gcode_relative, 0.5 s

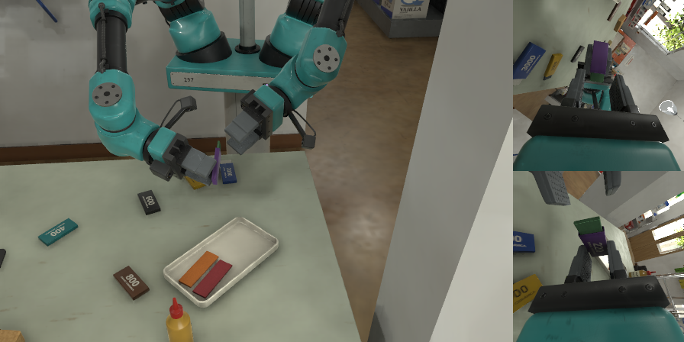R 821 71 928, 27 94 -23, 53 6 85, 28. L 760 116 963, 70 -59 -39, 52 6 85, 42. Camera 1473 265 1421, -80 -13 -59, -15 99 -1

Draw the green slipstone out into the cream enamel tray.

T1 G91 G1 X0.0 Y0.0 Z0.0 A0.0 B0.0 C0.0 S0.0
T2 G91 G1 X15.0 Y-10.9 Z-7.4
